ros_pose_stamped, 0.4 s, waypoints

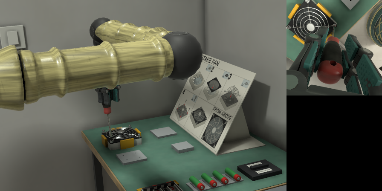R 669 152 197, 1 1 -100, -99 -17 -1, 31. Base. Camera -109 -1119 631, 57 78 -28, 80 -60 -6
pose: {position: {x: 0.6690, y: 0.1516, z: 0.1974}, orientation: {x: -0.765, y: 0.644, z: 0.000, w: 0.007}}
gripper: {position: 0.0308}
base: {forward: 0.0000, left: 0.0000, turn_left: 0.000}

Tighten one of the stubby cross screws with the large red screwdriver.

pose: {position: {x: 0.6651, y: 0.1509, z: 0.1961}, orientation: {x: -0.443, y: 0.897, z: 0.004, w: 0.002}}
gripper: {position: 0.0000}
